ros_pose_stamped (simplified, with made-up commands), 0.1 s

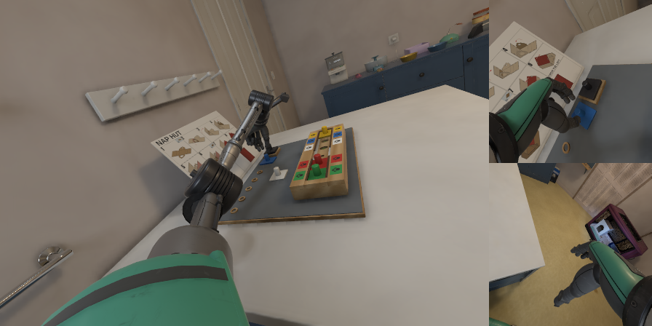R 475 -43 259, 0 0 -100, 100 0 0, 96, tips 15 -12 123, 21 106 124, 4 106 125, -13 107 122, -28 104 102. L 464 819 69, -3 13 -99, 12 -98 -13, 36, tips 15 -21 125, 23 -73 126, 7 -72 126, -10 -40 66, -21 -38 59. Base. Head 72 11. Camera 217 89 291, 20 93 -30, 87 -31 -38
right_pose: {position: {x: 0.4752, y: -0.0427, z: 0.2586}, orientation: {x: -0.708, y: -0.707, z: 0.001, w: 0.001}}
right_gripper: {position: 0.0960}
right_thumb: {thumb_x: 0.0149, thumb_y: -0.0120, thumb_z: 0.1231}
right_index: {index_x: 0.0211, index_y: 0.1056, index_z: 0.1242}
right_middle: {middle_x: 0.0039, middle_y: 0.1063, middle_z: 0.1253}
right_ring: {ring_x: -0.0126, ring_y: 0.1067, ring_z: 0.1216}
right_little: {little_x: -0.0282, little_y: 0.1044, little_z: 0.1022}
left_pose: {position: {x: 0.4643, y: 0.8193, z: 0.0693}, orientation: {x: -0.996, y: -0.062, z: 0.011, w: 0.066}}
left_gripper: {position: 0.0359}
left_thumb: {thumb_x: 0.0151, thumb_y: -0.0215, thumb_z: 0.1245}
left_index: {index_x: 0.0234, index_y: -0.0725, index_z: 0.1257}
left_middle: {middle_x: 0.0067, middle_y: -0.0723, middle_z: 0.1257}
left_ring: {ring_x: -0.0097, ring_y: -0.0402, ring_z: 0.0658}
left_little: {little_x: -0.0213, little_y: -0.0385, little_z: 0.0591}
base: {forward: 0.0000, left: 0.0000, turn_left: 0.000}
head: {pan: 1.259, tilt: 0.200}

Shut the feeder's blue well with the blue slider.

right_pose: {position: {x: 0.4749, y: -0.0433, z: 0.2588}, orientation: {x: -0.708, y: -0.707, z: 0.001, w: 0.001}}
left_pose: {position: {x: 0.4642, y: 0.8195, z: 0.0663}, orientation: {x: -0.996, y: -0.062, z: 0.010, w: 0.065}}
left_gripper: {position: 0.0362}
left_thumb: {thumb_x: 0.0152, thumb_y: -0.0216, thumb_z: 0.1245}
left_index: {index_x: 0.0233, index_y: -0.0726, index_z: 0.1256}
left_ring: {ring_x: -0.0098, ring_y: -0.0400, ring_z: 0.0651}
left_little: {little_x: -0.0211, little_y: -0.0385, little_z: 0.0593}
base: {forward: 0.0001, left: 0.0000, turn_left: 0.000}
